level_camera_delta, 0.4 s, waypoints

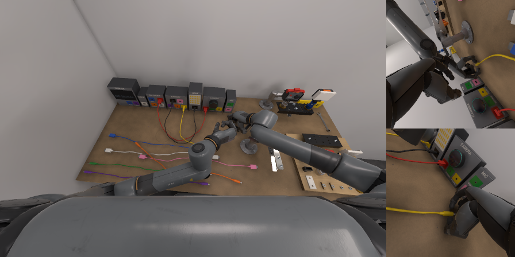R 233 620 406, -4 100 4, -39 -5 92, 11, tips 17 27 107, 26 66 109, 6 44 75, -13 40 67. L 138 484 326, 5 29 96, -100 2 5, 17, tips 25 -25 124, 26 -72 125, 6 -44 113, -12 -33 68. Base. Head 0 58. Camera 1440, 0 85 53, 100 0 0

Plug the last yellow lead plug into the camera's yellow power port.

R500500501500499501493t500505500i500495500m500500500r500500500 L501501501500500500499t500500500i501500500m500500500r500500499 B500500499
